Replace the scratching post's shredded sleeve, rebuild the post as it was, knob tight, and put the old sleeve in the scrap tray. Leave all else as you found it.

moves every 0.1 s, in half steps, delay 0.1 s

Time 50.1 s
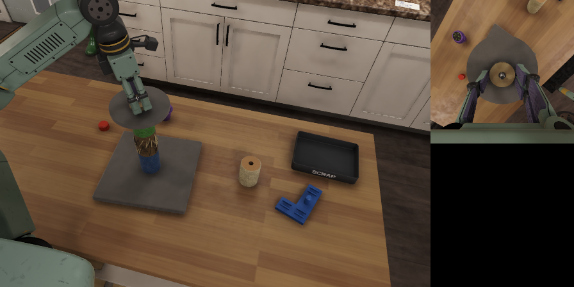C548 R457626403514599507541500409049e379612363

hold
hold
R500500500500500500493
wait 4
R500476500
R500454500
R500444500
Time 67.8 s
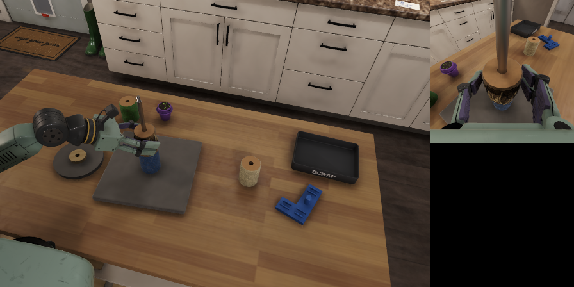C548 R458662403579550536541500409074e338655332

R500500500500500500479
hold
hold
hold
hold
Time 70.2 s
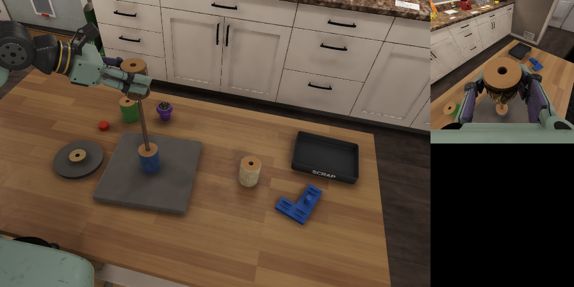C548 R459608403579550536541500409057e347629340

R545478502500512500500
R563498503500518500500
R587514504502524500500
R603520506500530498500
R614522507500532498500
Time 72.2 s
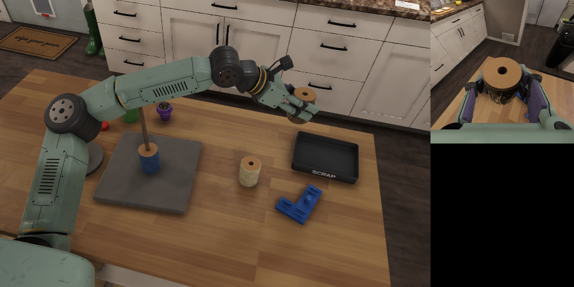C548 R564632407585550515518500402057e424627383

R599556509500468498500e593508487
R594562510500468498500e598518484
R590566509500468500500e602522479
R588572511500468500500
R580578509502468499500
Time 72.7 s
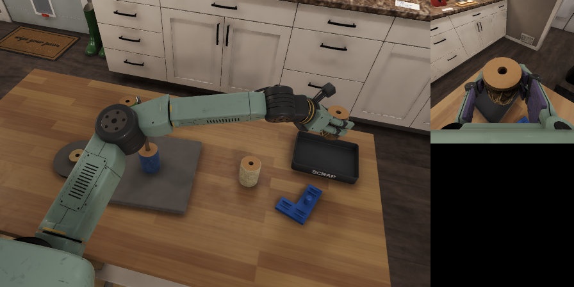C548 R590649409578551537544500410057e451631380

R570588508502472499500
R548590507500480498500
R527592507500488498500
R509570504
R501544504500498500500
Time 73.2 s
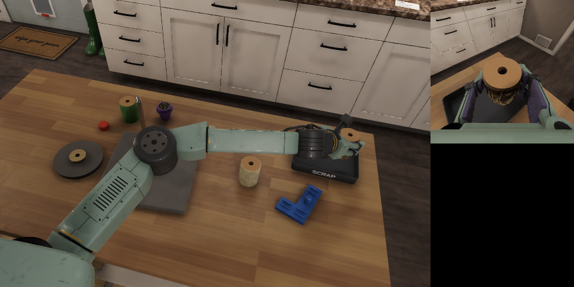C548 R604671411570550551559500419057e471641373

R498518501
hold
hold
hold
R500516500
R500536500
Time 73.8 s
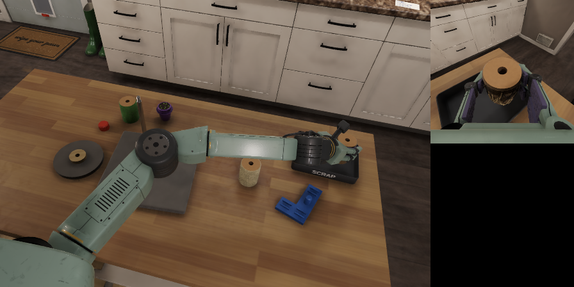C548 R604675411570550551559500420057e471644373

R500550500
R500548500
R500534500
R500520500
R500506500
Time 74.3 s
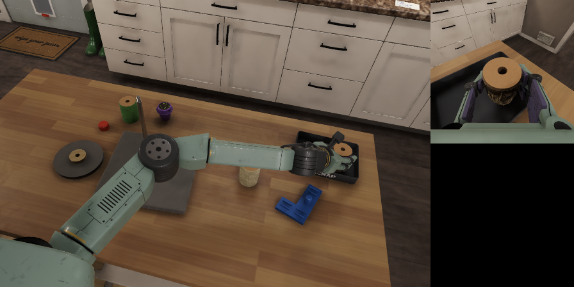C548 R604686411570550551559500419057e471649374

R500502500500500500522
hold
hold
hold
hold
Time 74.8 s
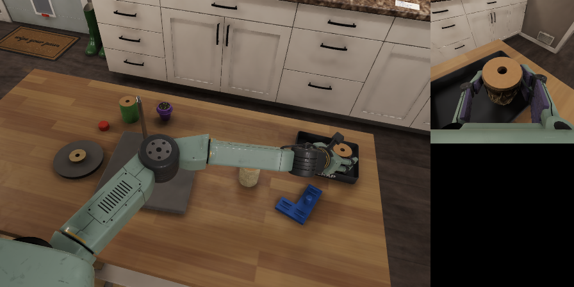C548 R604687411570550551559500419068e471650374

hold
hold
hold
R487480493
R476458482500500500509e475466510
R461434472500498502500e460446511
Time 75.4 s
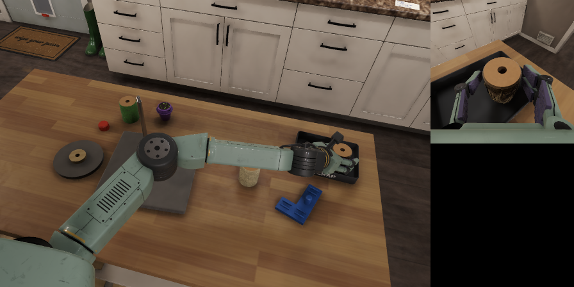C548 R602684410570550551559500420079e470649375

R449420465497498505500
R435418462488498514500
R423424459482498524500
R416434457479500528500e458448502
R413444459480502524500e455468508
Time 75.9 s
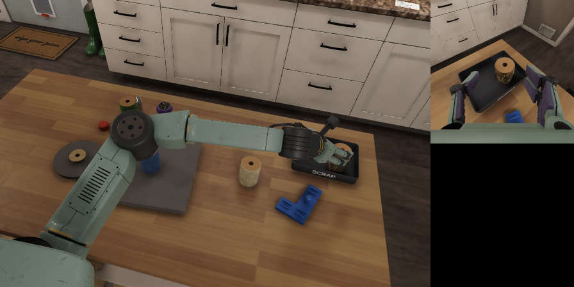C548 R588666402564559549561500420088e459633377

R406460465488504518500e436484518
R396474469496508509500e414508531
R391492476503510497500e388524537
R389506482508512485500e366532534
R391514484511514480500e354540525
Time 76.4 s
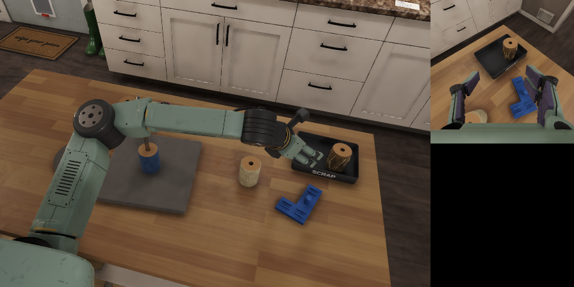C548 R560657392561567541555500417088e438631383

R388518486513516479500
R388522486511518478500
R392526487509516480500
R406536498505510487500
R422546508
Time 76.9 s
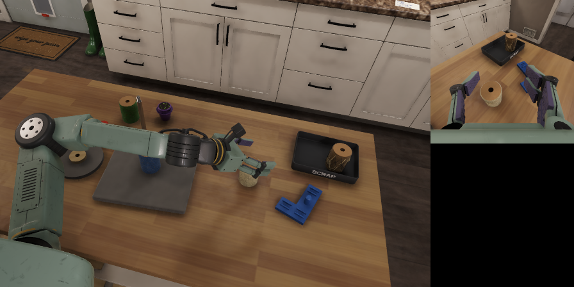C548 R531662388578550538544500410088e400645386

R450544513
R472534512499500504500
R492524508
R502520507500498502500e504500501
R503514505
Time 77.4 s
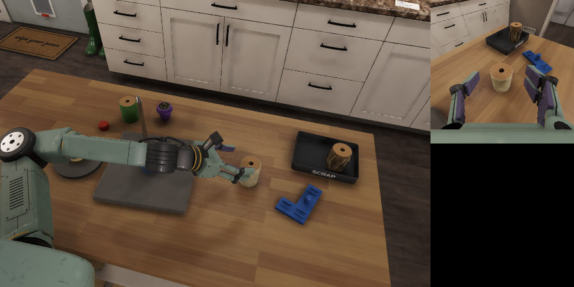C548 R522671391578550537543500410088e386655382

hold
R500500500
hold
R502502500500500500485
R509512504
R519526509
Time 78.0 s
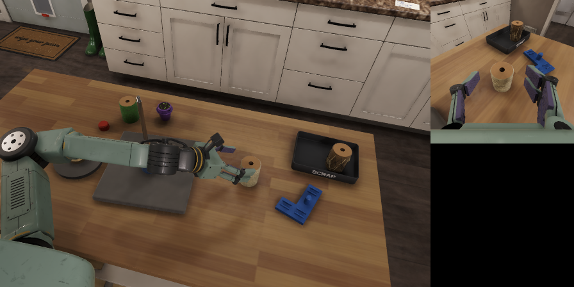C548 R523673391578550538543500410087e386655382

R527540515
R533546516
R535548517
R532544514
R524534512
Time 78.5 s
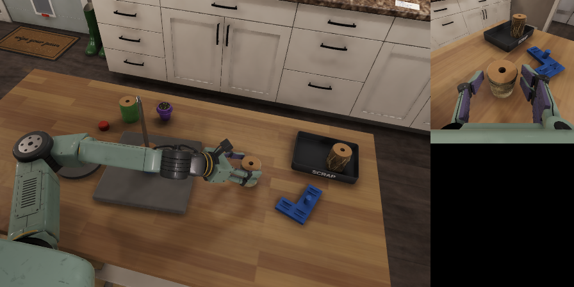C548 R529681394578550538543500410073e393662385

R515520508
R507510504
hold
R498500500
R498498500500500500479
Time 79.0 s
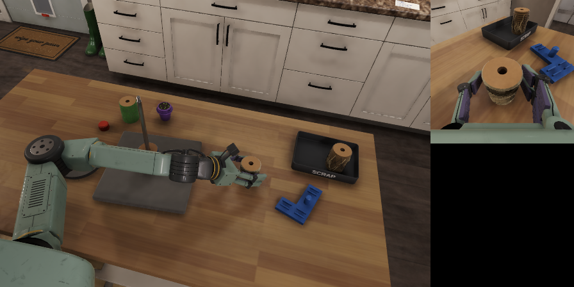C548 R533688397578550538543500410073e396665386

hold
R500500500
hold
hold
hold
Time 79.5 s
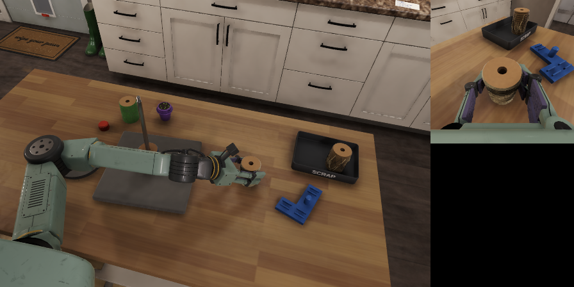C548 R533687397578550538543500410057e396665386

hold
R500500500500500500495
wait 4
R500480500e502478500
R498456500500502500500
R485428494500506500500
